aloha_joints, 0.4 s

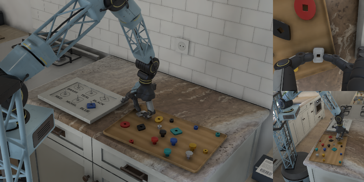R joints 34 54 10 96 -5 29 -77, 697 -296 927, 6 8 -99, 61 78 10, 26, tips 0 -26 158, 30 122 159, 0 23 160, -30 122 159. Torso joints 680. Camera -864 -718 1913, 85 25 -47, 29 -96 2
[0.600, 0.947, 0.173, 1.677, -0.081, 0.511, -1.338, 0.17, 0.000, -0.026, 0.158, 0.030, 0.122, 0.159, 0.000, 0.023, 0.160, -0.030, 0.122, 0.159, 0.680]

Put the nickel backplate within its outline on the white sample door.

[0.602, 0.930, 0.175, 1.682, -0.080, 0.523, -1.337, 0.08, 0.000, -0.024, 0.157, 0.030, 0.110, 0.169, 0.000, 0.019, 0.157, -0.030, 0.110, 0.169, 0.680]
